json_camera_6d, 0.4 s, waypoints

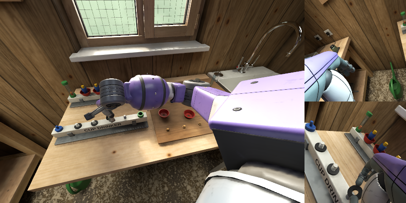R -199 72 498, 0 72 70, -69 -50 52, 13, tips 17 27 107, 17 65 108, 6 45 63, -10 43 55. L -477 170 16, 0 72 70, 69 50 -52, 96, tips 15 12 123, 21 -106 124, 4 -106 125, -13 -107 122. Base. Head -44 44. Camera 475, 0 -72 -70
{"right": {"position": [-0.199, 0.072, 0.498], "rotation": [-0.722, 0.481, -0.497, -0.692, -0.502, 0.519], "gripper": 0.013, "thumb": [0.017, 0.027, 0.107], "index": [0.017, 0.065, 0.108], "middle": [0.006, 0.045, 0.063], "ring": [-0.010, 0.043, 0.055]}, "left": {"position": [-0.477, 0.170, 0.016], "rotation": [0.721, -0.483, 0.497, 0.693, 0.501, -0.519], "gripper": 0.096, "thumb": [0.015, 0.012, 0.123], "index": [0.021, -0.106, 0.124], "middle": [0.004, -0.106, 0.125], "ring": [-0.013, -0.107, 0.122]}, "base": [0.000, 0.000, 0.000], "head": [-0.765, 0.769]}

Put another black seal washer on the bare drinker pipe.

{"right": {"position": [-0.199, 0.075, 0.500], "rotation": [-0.723, 0.482, -0.496, -0.691, -0.501, 0.520], "gripper": 0.000, "thumb": [0.017, 0.032, 0.104], "index": [0.018, 0.057, 0.104], "middle": [0.006, 0.045, 0.063], "ring": [-0.010, 0.042, 0.056]}, "left": {"position": [-0.476, 0.170, 0.017], "rotation": [0.721, -0.483, 0.497, 0.693, 0.501, -0.519], "gripper": 0.096, "thumb": [0.015, 0.012, 0.123], "index": [0.021, -0.106, 0.124], "middle": [0.004, -0.106, 0.125], "ring": [-0.013, -0.107, 0.122]}, "base": [0.000, 0.000, 0.000], "head": [-0.764, 0.768]}
